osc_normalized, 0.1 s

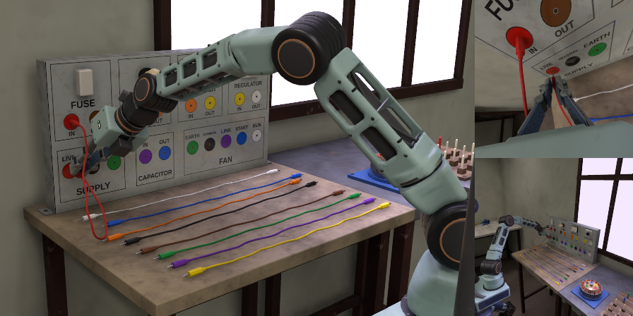R 757 278 115, 72 24 -65, 1 -94 -33, 11. Base. Camera -421 831 504, 74 -62 -28, -64 -77 2

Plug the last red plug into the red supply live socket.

[0.000, 0.000, 0.000, 0.000, 0.000, 0.000, 1.00, 0.000, 0.000, 0.000]
